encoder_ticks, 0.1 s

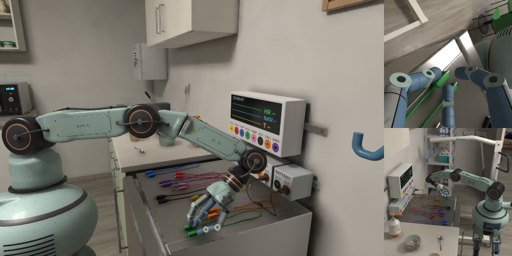R joints 117 80 40 -16 105 -149, -352 -435 38, -2 73 -68, 86 36 37, 24, tips 0 -19 146, 17 10 146, -17 10 146. Torso joints 281. Base. Camera -911 -195 483, 90 -37 -24, -38 -93 0
3376,2956,2504,1867,3245,352,24,0,-19,146,17,10,146,-17,10,146,281,0,0,2048

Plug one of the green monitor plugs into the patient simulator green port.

3370,2967,2508,1873,3233,361,17,0,-16,145,14,8,144,-12,7,144,281,0,0,2048
